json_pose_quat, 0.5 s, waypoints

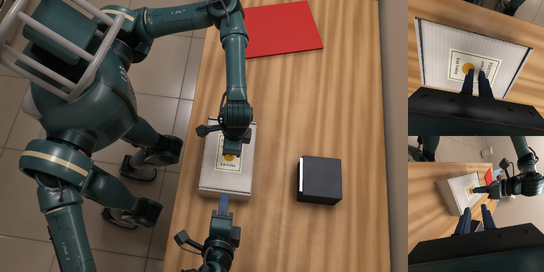R 460 -177 186, -12 88 -45, -7 45 89, 24. L 438 6 93, 0 0 -100, -15 99 0, 12. Base. Camera 478 -412 1098, -11 39 -91, 96 28 0
{"right": {"position": [0.460, -0.177, 0.186], "rotation": [0.030, 0.061, -0.851, -0.521], "gripper": 0.024}, "left": {"position": [0.438, 0.006, 0.093], "rotation": [0.001, 0.074, -0.997, 0.000], "gripper": 0.012}, "base": [0.000, 0.000, 0.000]}

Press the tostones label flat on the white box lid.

{"right": {"position": [0.463, -0.193, 0.201], "rotation": [0.031, 0.062, -0.851, -0.521]}, "left": {"position": [0.439, 0.002, 0.086]}}
